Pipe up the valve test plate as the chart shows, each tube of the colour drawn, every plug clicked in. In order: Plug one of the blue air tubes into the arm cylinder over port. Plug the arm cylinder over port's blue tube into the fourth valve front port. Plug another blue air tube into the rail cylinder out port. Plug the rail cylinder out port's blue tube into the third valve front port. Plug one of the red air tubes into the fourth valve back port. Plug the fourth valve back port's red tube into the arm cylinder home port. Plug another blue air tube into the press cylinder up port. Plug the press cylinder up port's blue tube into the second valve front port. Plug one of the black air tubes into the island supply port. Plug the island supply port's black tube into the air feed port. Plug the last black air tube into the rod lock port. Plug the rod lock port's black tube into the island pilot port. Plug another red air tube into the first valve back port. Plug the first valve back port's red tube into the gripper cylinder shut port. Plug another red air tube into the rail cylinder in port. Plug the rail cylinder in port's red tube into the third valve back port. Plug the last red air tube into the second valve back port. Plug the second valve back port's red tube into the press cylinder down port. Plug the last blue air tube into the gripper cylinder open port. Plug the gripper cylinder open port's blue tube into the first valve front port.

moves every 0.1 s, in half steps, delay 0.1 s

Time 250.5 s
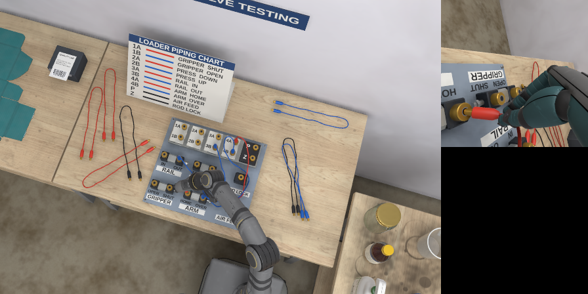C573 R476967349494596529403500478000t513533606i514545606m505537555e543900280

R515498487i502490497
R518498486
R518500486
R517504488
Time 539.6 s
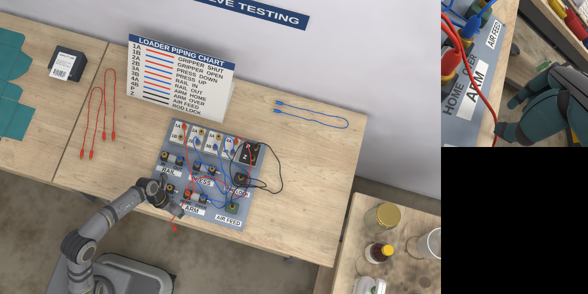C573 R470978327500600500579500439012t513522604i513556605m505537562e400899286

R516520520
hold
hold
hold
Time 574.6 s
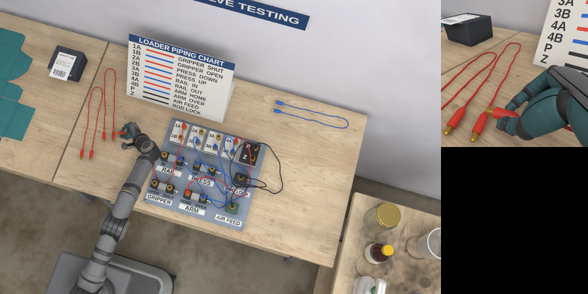C573 R414983408430571506510502599003t513528605i513550606m506538553e420935307

R511538531
R501524513
Re494568501
R500504500
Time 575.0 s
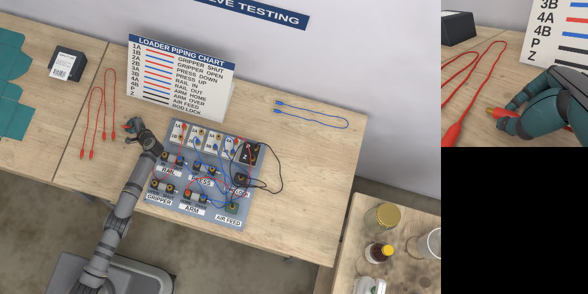C573 R417989415430570511516500599003t513528605i513550606m506538553e419953311

hold
hold
hold
hold
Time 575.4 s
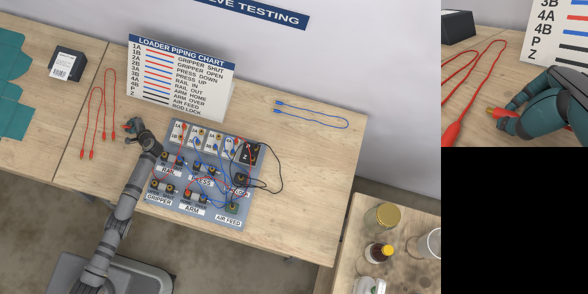C573 R417990416430571511516500599003t513528605i513550606m506538553e419960311

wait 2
Rt501505499i501496499
Rt499500500i500499500
Rt500499500i500501500
Rt500498500i500502500
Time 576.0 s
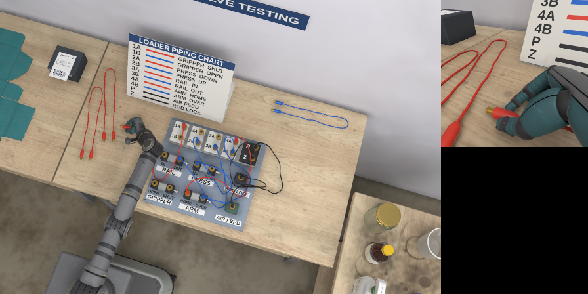C573 R417990416430570511516500599005t513527605i513551606m506538553e419960311

Rt501498500i500502500
Rt500497500i499503500
Rt500493500i499508500m500499503
Rt500492499i500509499m500500504
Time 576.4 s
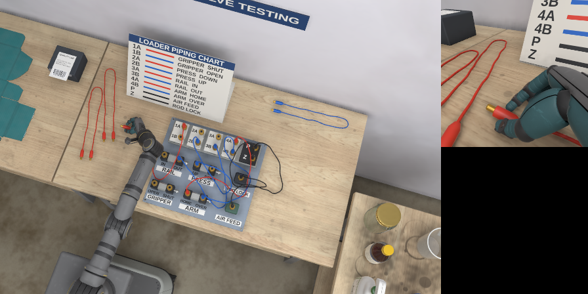C573 R417990416430570511516500599009t513524605i513553606m506538553e419960311

Rm500499506
Rm499500504
Rm499500504
Rm500500503
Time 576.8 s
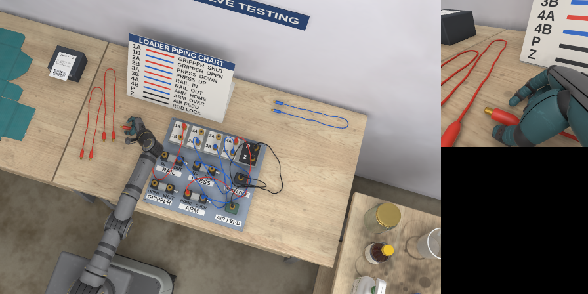C573 R417990416430571511516500599019t513517604i513561605m505537559e419960311

hold
hold
R500500498t500502500i500499500m500500501
R499502496
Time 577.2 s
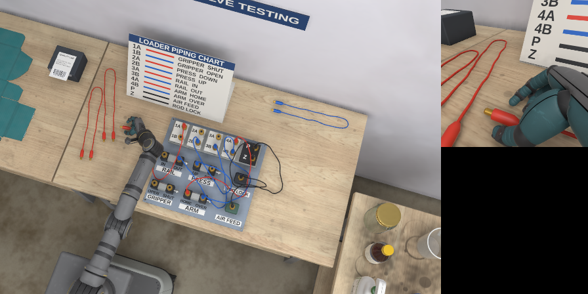C573 R417990416430571511516500599020t513517604i513562605m506537562e419960311

Rt500506500i500495500m500500498
R499500496t500503500i500497500m499500500
Rt500503500i500496500
Rt500503500i500496500m500500501
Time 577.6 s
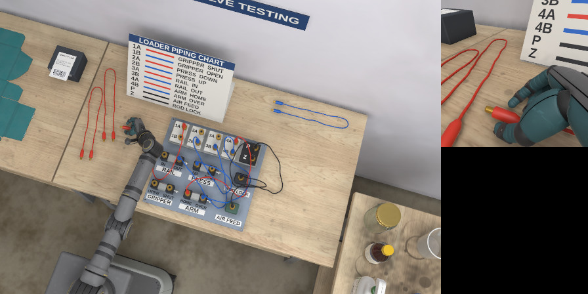C573 R417990415430571511516500599014t513521604i513558605m505537561e418963311

hold
Ri500496500
Rt500503500i500496500
Ri500496500
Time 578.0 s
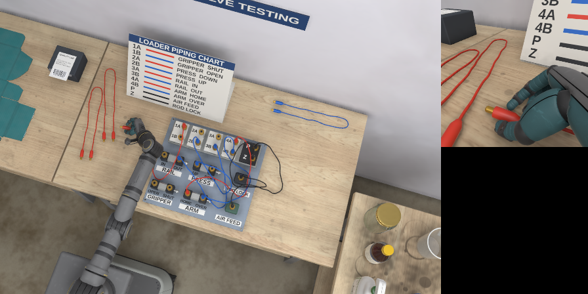C573 R417990415430571511516500599009t513524604i513554605m505537562e418964311

Rt500503500i500496500
Rt499503500i500496500
Ri500496500
Rt499500500i500499500
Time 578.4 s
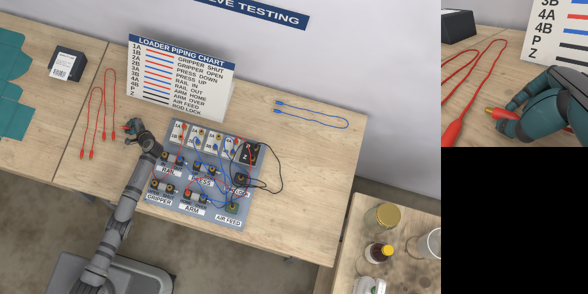C573 R417990415430570511516500599005t513526604i513551605m505537562e418964311

Rt501504499i501495498m500500499
Rt501507498i501494497m500500497
Ri501494498
Rt501508498m500500497
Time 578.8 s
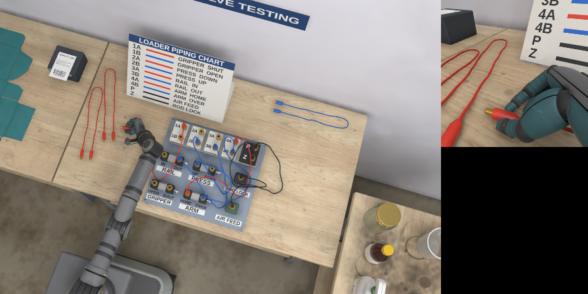C573 R417990415430571511516500599004t513527604i513549605m505537560e418964311

Ri501494499m500500497
hold
Rm500500497
hold
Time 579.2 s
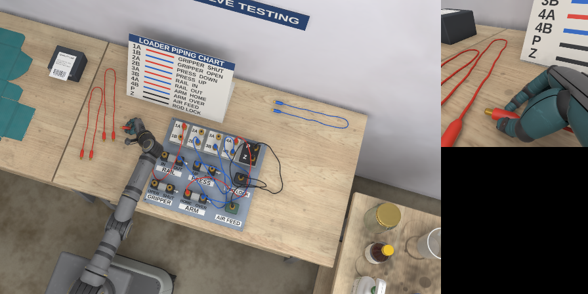C573 R417990415430570511516500599003t513527604i513549605m505537557e418964311

R503494503
R503488505m500500498e505448505
R503480505e505436505
R501476502
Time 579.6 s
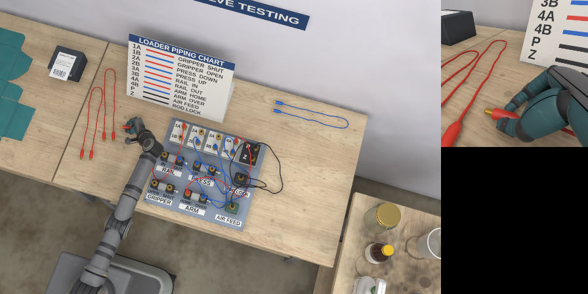C573 R417990416430570511516500599003t513527604i513549605m506537555e419961311

R500474498
R495476488
R484478480
R472484471
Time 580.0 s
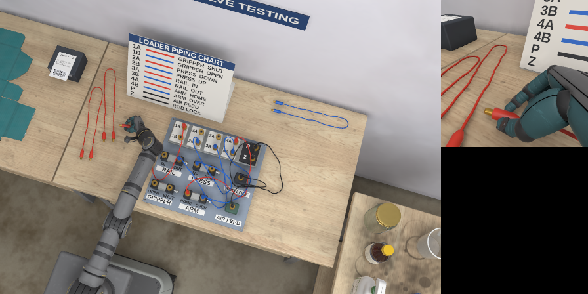C573 R417986416430570511516500599003t513527604i513549605m506537554e419953311

R461482464
R467490467
R475496474
hold
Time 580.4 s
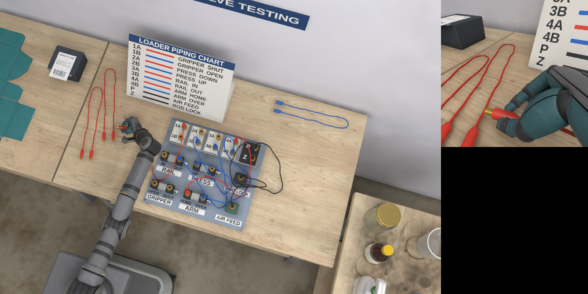C573 R414984413429570507512503599003t513527604i513549605m506537554e418957311

R479492476507508498500
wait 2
R475484476
R463462475504504499500t502507498
R451440472502502500500
R449434471500502500500
R461446474502504499500
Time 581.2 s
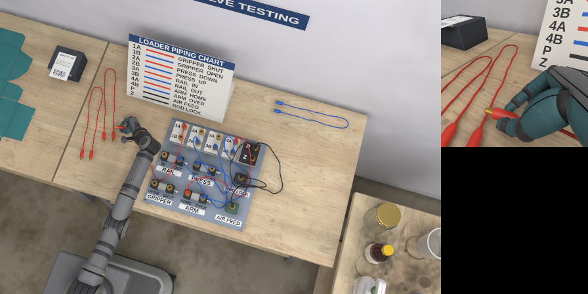C573 R412982413428570505510504599003t513527604i513549605m506537554e417956311

hold
hold
hold
hold
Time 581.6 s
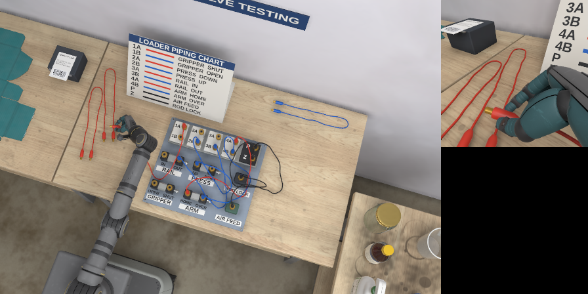C573 R409978412428569501507506600003t514527604i513549605m506537554e417954312

hold
R483480475
R483476467509512498500
R479474452
R473470432
R464468409
R455468386
R448468366
R444468355
R441468350
hold
R442468348
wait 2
R456474385507508498500
R469482416504506499500
R480486446502504499500
R490492471502502500500
R495494486
R502498500502502499500
R507500514
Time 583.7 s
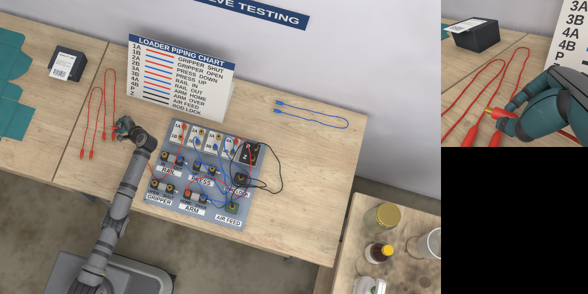C573 R408977411427568498505508600003t514527604i513549605m506537554e417955312

R505500512502504499500
Re502452500
hold
R500502500
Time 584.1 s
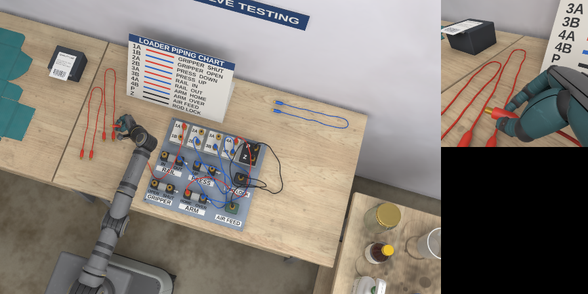C573 R409978413428569501507506600003t514527604i513549605m506537554e417954312

Re502492500
hold
hold
hold
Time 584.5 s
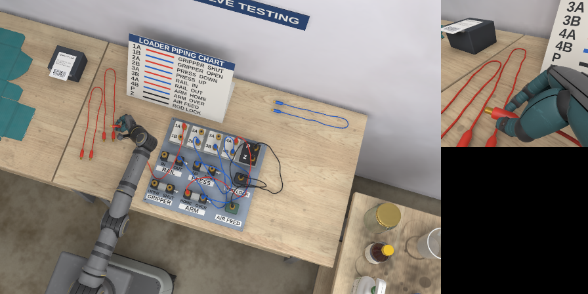C573 R409978413428569501507506600003t514527604i513549605m506537554e417952312

hold
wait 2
Re500484502
R500498498
hold
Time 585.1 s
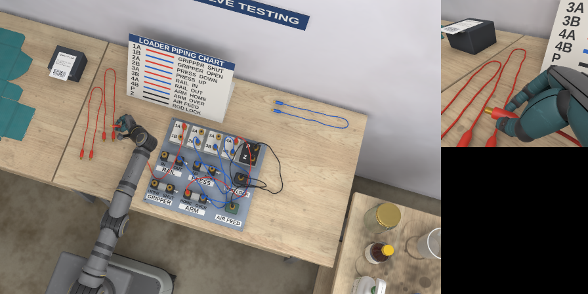C573 R409978413428569501507506600003t514527604i513549605m506537554e417951312

hold
hold
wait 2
R501498496e500470498
R500498492e499448496
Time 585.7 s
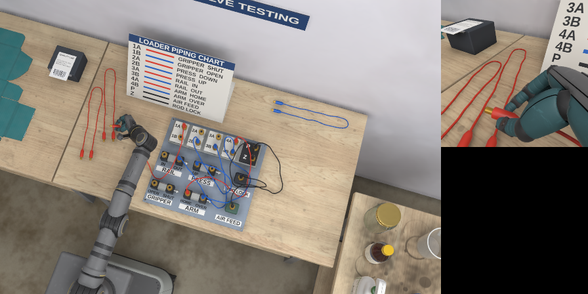C573 R409978413428569501507506600003t514527604i513549605m506537554e417949312

R498498491e499448494
Re503468497
hold
hold
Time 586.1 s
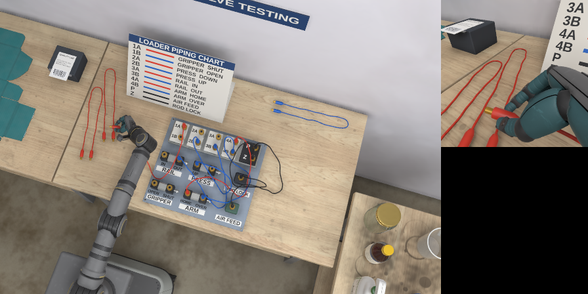C573 R409978412428569501507506600003t514527604i513549605m506537554e417942311

hold
hold
hold
R494498480
R487498460
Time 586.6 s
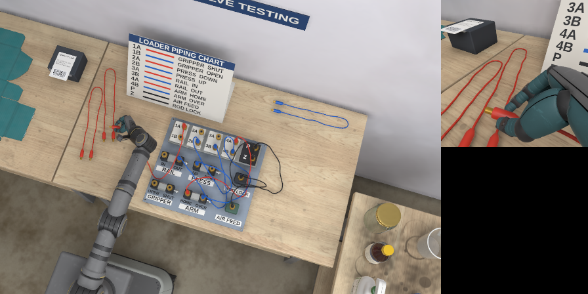C573 R409978412428569501507506600003t514527604i513549605m506537554e417941311

R484498447
R485498457
hold
hold
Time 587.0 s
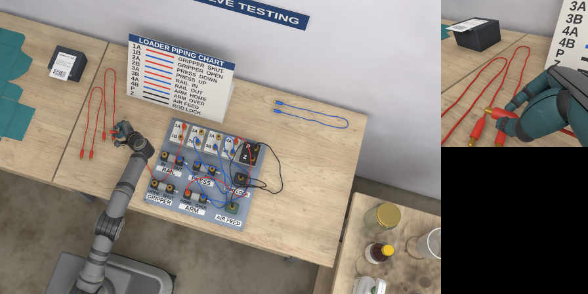C573 R407978406428569502508506600003t514527604i513549605m506537554e417927306

hold
hold
B503500500
B514500500
B530500500
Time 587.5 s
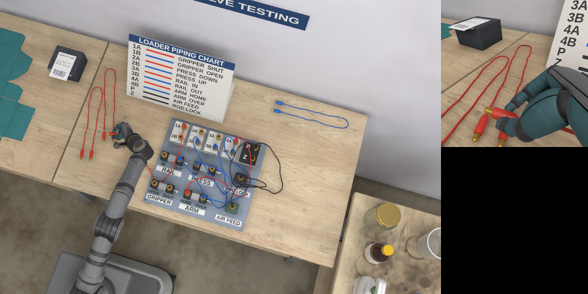C573 R406978404428569501508506600003t514527604i513549605m506537554e417926305

B541501500
B542501500
B531500500
hold
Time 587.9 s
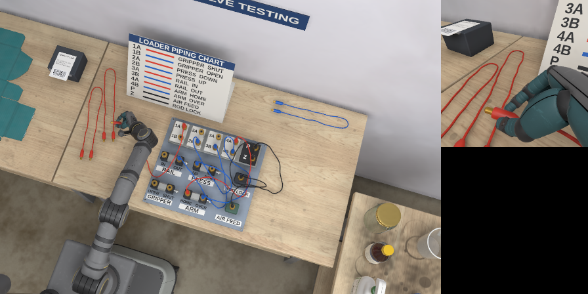C573 R410978418428569501508506600003t514527604i513549605m506537554e421926319

hold
hold
hold
hold
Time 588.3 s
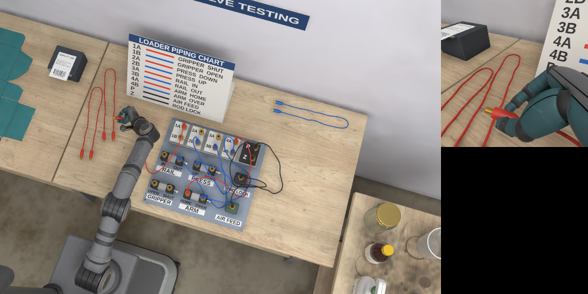C573 R411977421428569501508506600003t514527604i513549605m506537554e422926322

hold
hold
R490506500499498494500t500506498i501493497
R476512498499496487500
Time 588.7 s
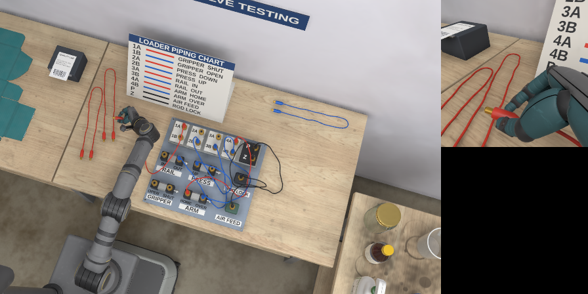C573 R411978421428569501508506600003t514527604i513549605m506537554e422926322

R459524498499494479500
R451532497500494475500
R449542498500494473500
R455546498499494477500
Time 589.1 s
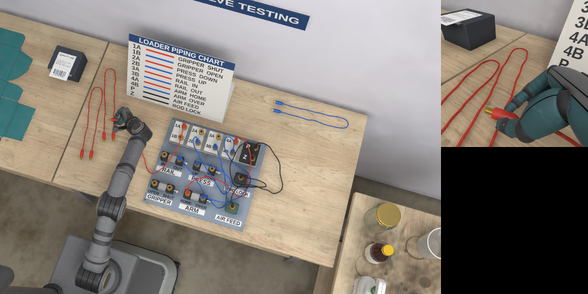C573 R405982421436576499505506600004t513527604i514548605m506537554e419924322

R470542497500496484500
R484532498
R494518499
hold
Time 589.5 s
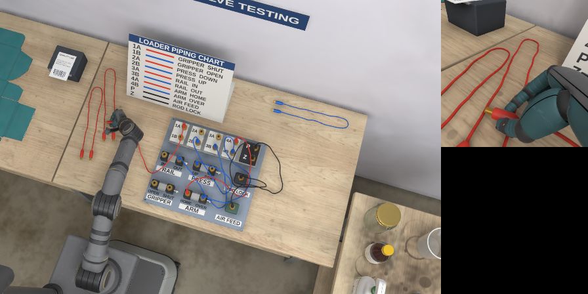C573 R401989421443582498504505600004t513527604i514548605m506537554e415924323

hold
hold
hold
Rt500504499i500497499
R502500500t500499500i500499500
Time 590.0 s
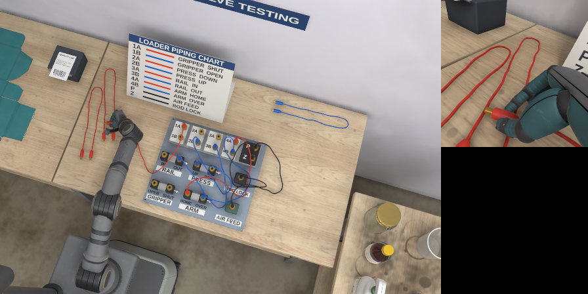C573 R400989421443582498504505600004t513527604i514548605m506537554e415924323

Ri500501500
Rt500498500i500502500
Rt500498500i500503500
Rt500497500i500503500
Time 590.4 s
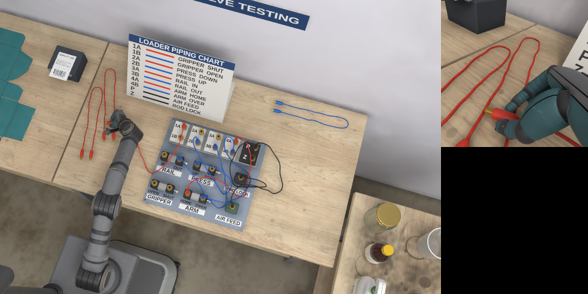C573 R401990421443582498504505600007t513524604i513550605m506537554e415924323

Rt500497500i500504500
Ri500504500m500500502
Ri499504500m500499504
Ri499503500m500499506
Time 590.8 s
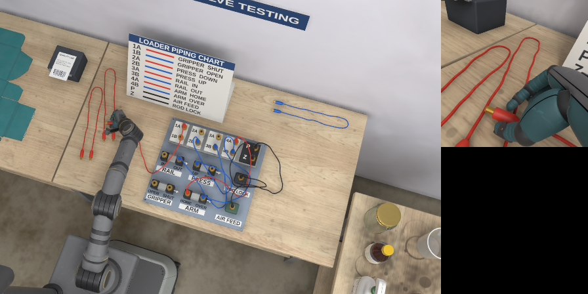C573 R401990421443582498504505600011t513522604i513554605m506537554e415924323

Rm500500505
Ri500501500m500500504
hold
Rm500500502
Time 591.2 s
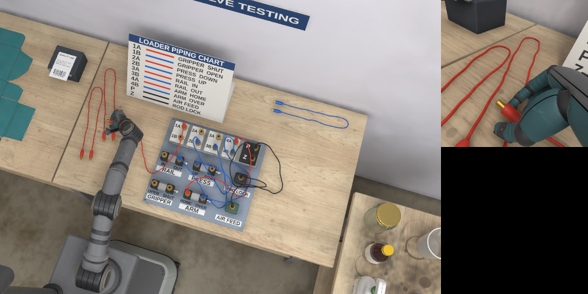C573 R401990421443582498504505600013t513521604i513557605m506536561e415924323

hold
R504500499501502504500
R506500499505508514500
R510500500507512520500
R512500501508516525500
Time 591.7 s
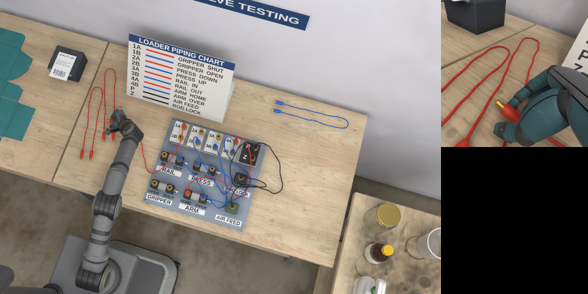C573 R401990421441581499505505600013t513521604i513557605m506536562e416924323

R512500501510518527500
R512502501508516527500
R508502500507512520500
R506500499
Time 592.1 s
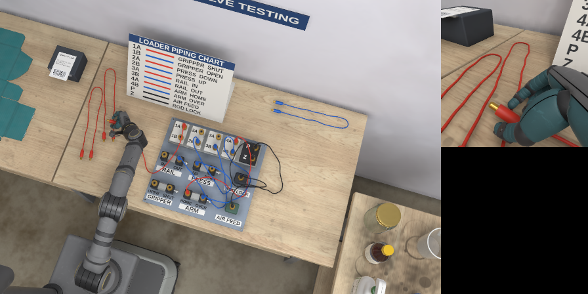C573 R402990421432573507512502599013t513521604i513557605m506536562e421924321

hold
Rt500501500
Rt500504500i500497500
hold
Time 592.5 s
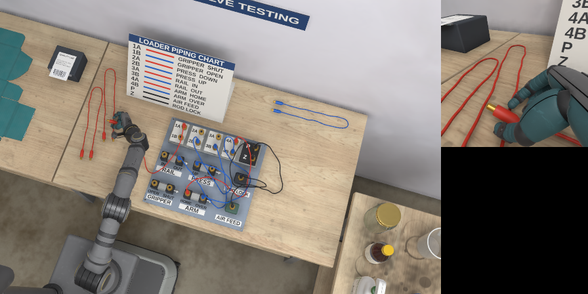C573 R403990421428568512516500599013t513521604i513557605m506536562e423925321

Rt500504500i500497500
Rt500504500i500497500
Ri500497500
Rt500504500i500497500
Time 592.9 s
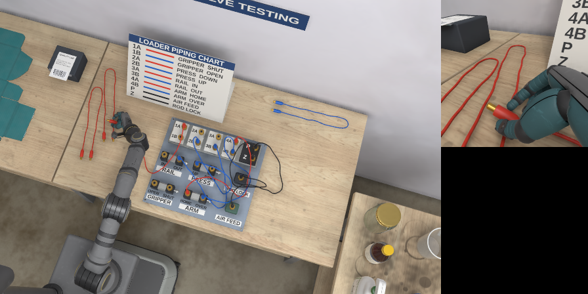C573 R403990421428568512516500599007t513526604i513554605m506536562e423925321

Ri500496500
Rt500499500i500499500
Rt500503499i501497499
Rt500507498i501494498m500500497
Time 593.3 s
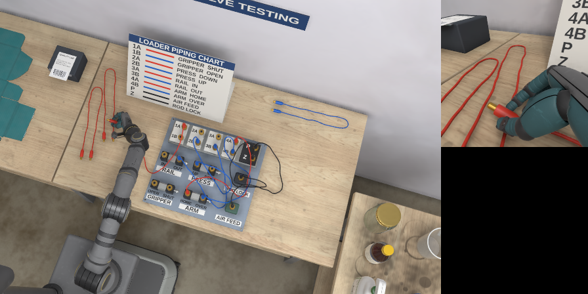C573 R403990421428568512516500599004t513528605i513552605m506536562e423925321

hold
Rt501507498i501494498
Rm500500497
hold
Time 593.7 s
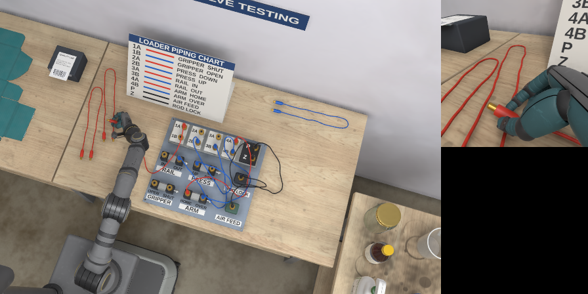C573 R403990421428568512516500599003t513529604i513551605m506536560e423925321

Rm500500497
hold
R498496500m500500497
R492488500500500498500
R481478502499500494500
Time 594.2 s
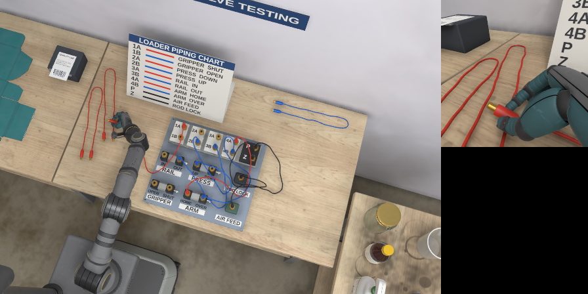C573 R403990421428568512516500599002t513529604i514551605m506536556e423925321

R468472503499498487500
R459474500496494481500m500501499
R451478497494492472500
R461486491495490468500
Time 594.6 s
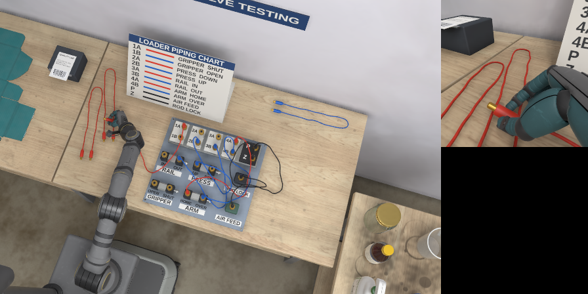C573 R398986422431572511515500599003t513529604i514551605m506537554e419921320

R490494483496492472500
R520504478
R534514479
R533520483499500498500
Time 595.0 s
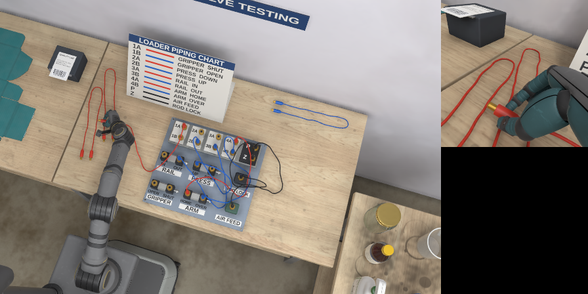C573 R395985420442581506511500599003t513529604i514551605m506537554e413917319

R521522491
R510518494
R505512497
R502504499
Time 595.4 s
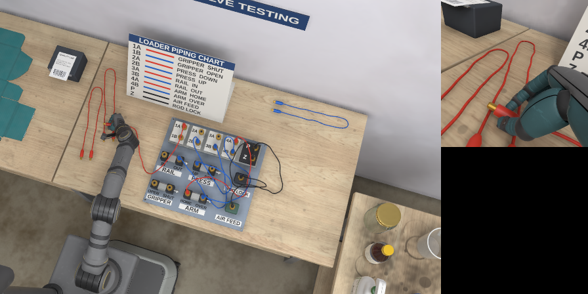C573 R399989417443582505510501599003t513529604i514551605m506537554e416917319

hold
hold
Rt501504499i500496499
Rt500501500i500499500
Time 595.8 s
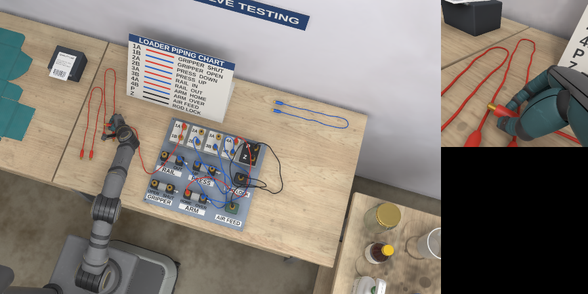C573 R399989417443582505510501599003t513529604i514551605m506537554e416918319

Rt500499500i500501500
R502498500502498500500t500498500i500501500
Rt500498500i500502500
Rt500497500i500503500
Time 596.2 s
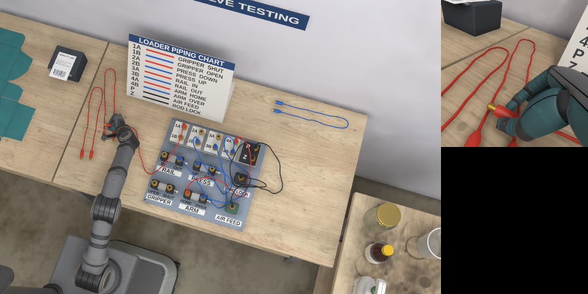C573 R399989417443582505510500599005t513527604i513552605m506537554e416918319

R500500498500500500500t500497500
R500500498t500497500m500499504
Rt500497500m500500505
Ri500501500m500500505
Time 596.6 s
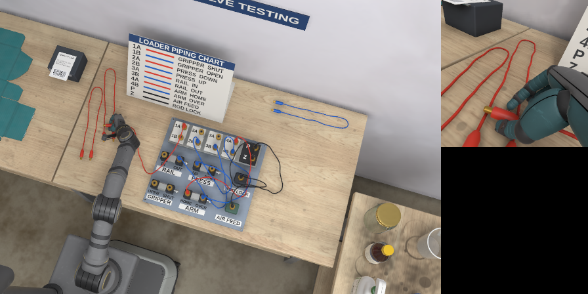C573 R400989417443582506510500600009t513524604i513555605m506537554e416918319

Rm499500505
Ri499501500m499500502
R502494500500500502500m500500502
R506486499501498506500m500500502
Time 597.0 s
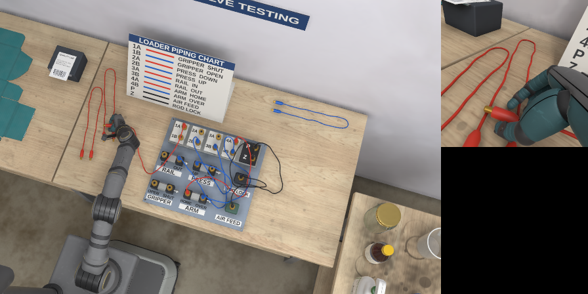C573 R400989417443582506510500600012t513522604i513556605m505537560e416918319

R515484499500496516500
R527488500501492529500
R535500500503490540500
R536512503502490544500
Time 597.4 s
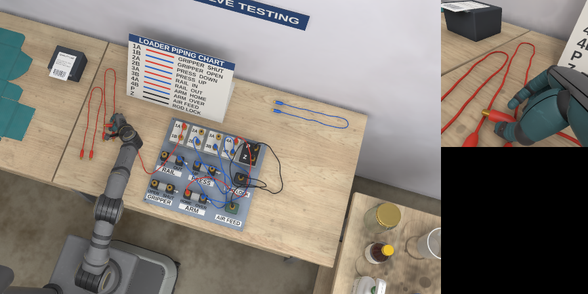C573 R401987417438578505508501600012t513522604i513557605m505537562e419919319

R529520501504492536500t500504500i500496500
R518520500503496523500t500504499
R509516498501498513500t500501500i500499500
R504508499t500501500i500498500
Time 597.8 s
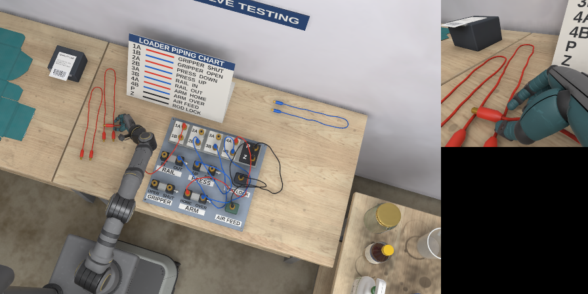C573 R405989417423564502503500600008t513525604i513554605m505537562e426928321

Rt500504499i501495498m500500499
Rt500499500i500499500m500500501
Rt500503499i500496499m500500499
Rt501505499i501495499m500500497
